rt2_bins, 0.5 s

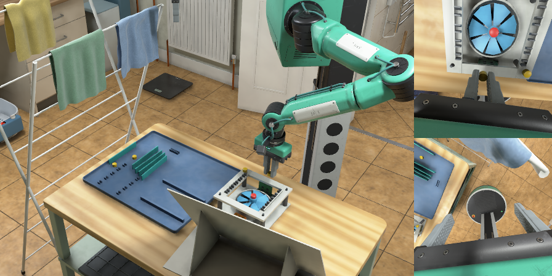R 499 -39 1297, 0 0 -100, 0 -100 0, 110. L 215 503 974, 0 0 -100, 72 -69 0, 15. Base. Camera 503 1781 2018, -5 -82 -58, -100 6 1

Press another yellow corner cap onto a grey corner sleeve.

0 128 128 128 128 128 128 0 93 159 118 128 128 128 236 128 128 128
